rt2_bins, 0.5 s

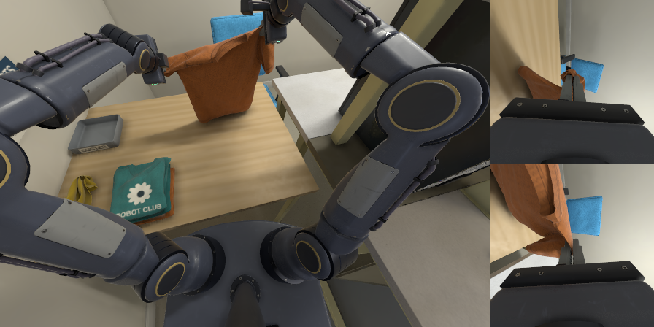R 667 -116 369, 81 15 -57, 56 10 82, 3. L 621 223 294, 82 6 -57, 57 5 82, 3. Base. Head -5 58. Camera 41 -6 586, 53 -5 -85, -9 -100 0

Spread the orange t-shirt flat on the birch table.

0 82 120 88 122 153 127 241 90 122 93 126 152 131 255 128 128 128 128 128
